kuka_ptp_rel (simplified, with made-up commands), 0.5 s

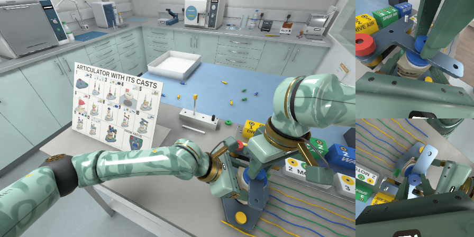R joints 97 55 -86 135 132 -114 -82, 331 -201 167, -1 0 -100, -35 94 0, 31. L joints 61 11 -82 107 70 -47 13, 334 -193 106, -1 -86 -51, -100 1 0, 77. Torso joints 371. Base. Head 0 42. Camera 138 0 514, 74 0 -67, 0 -100 0

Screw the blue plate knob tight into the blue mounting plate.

R: PTP_REL {A1 8.89, A2 0.04, A3 -9.86, A4 0.19, A5 -2.26, A6 7.74, A7 55.32}
R: GRIP(24.5)
L: GRIP(67.4)
